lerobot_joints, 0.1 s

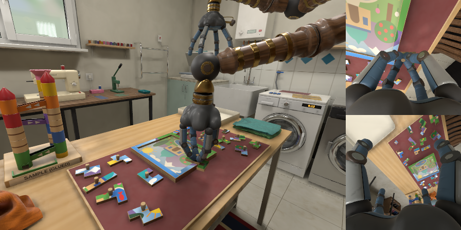R joints 68 87 -83 110 90 -98 -48, 599 -399 440, 0 0 -100, 0 100 0, 195, tips 0 -110 179, 109 0 179, 0 109 179, -109 0 179. L joints -90 70 118 112 -60 -74 18, 453 -5 93, 0 0 -100, -66 -75 0, 7, tips 0 13 178, 14 0 178, 0 -14 178, -13 0 178. Torso joints 480. Camera 261 460 388, 51 -80 -30, -84 -54 3
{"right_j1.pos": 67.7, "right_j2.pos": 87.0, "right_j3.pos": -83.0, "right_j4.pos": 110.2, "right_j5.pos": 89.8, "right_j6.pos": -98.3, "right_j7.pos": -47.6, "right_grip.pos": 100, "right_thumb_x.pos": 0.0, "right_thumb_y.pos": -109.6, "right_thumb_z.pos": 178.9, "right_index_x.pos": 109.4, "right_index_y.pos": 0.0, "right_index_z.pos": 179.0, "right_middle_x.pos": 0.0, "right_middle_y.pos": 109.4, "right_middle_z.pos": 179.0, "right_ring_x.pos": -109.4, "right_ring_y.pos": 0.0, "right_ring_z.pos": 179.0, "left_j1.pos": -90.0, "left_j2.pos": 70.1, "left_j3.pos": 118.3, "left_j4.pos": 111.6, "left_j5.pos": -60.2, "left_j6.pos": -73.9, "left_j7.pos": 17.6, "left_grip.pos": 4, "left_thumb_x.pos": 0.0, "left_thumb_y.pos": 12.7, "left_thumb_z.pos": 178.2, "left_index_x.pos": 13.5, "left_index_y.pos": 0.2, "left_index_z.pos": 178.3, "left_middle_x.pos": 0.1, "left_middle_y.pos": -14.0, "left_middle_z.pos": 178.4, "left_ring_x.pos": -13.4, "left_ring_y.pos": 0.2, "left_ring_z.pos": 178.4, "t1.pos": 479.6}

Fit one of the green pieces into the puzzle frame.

{"right_j1.pos": 67.7, "right_j2.pos": 87.0, "right_j3.pos": -83.0, "right_j4.pos": 110.2, "right_j5.pos": 89.8, "right_j6.pos": -98.2, "right_j7.pos": -47.6, "right_grip.pos": 100, "right_thumb_x.pos": 0.0, "right_thumb_y.pos": -109.6, "right_thumb_z.pos": 178.9, "right_index_x.pos": 109.4, "right_index_y.pos": 0.0, "right_index_z.pos": 179.0, "right_middle_x.pos": 0.0, "right_middle_y.pos": 109.4, "right_middle_z.pos": 179.0, "right_ring_x.pos": -109.4, "right_ring_y.pos": 0.0, "right_ring_z.pos": 179.0, "left_j1.pos": -92.4, "left_j2.pos": 66.4, "left_j3.pos": 114.5, "left_j4.pos": 109.1, "left_j5.pos": -59.1, "left_j6.pos": -77.4, "left_j7.pos": 1.0, "left_grip.pos": 0, "left_thumb_x.pos": 0.0, "left_thumb_y.pos": 3.6, "left_thumb_z.pos": 173.1, "left_index_x.pos": -0.3, "left_index_y.pos": 0.2, "left_index_z.pos": 170.3, "left_middle_x.pos": 0.0, "left_middle_y.pos": 0.1, "left_middle_z.pos": 170.3, "left_ring_x.pos": 0.4, "left_ring_y.pos": 0.2, "left_ring_z.pos": 170.4, "t1.pos": 479.6}
